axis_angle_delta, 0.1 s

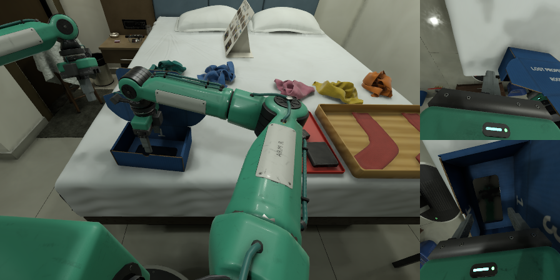R 549 -21 787, 1 0 -100, 100 -5 1, 81. L 649 204 874, -34 -19 -92, 2 -98 20, 0. Base. Camera 99 -236 1262, 70 3 -72, 6 -100 2

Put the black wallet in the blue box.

right position: -0.5 -3.9 3.5; rotation: -0.50 0.86 0.09 0.2
left position: 0.0 0.0 0.0; rotation: 0.99 -0.13 0.07 0.1
base: 0.0 0.0 0.0
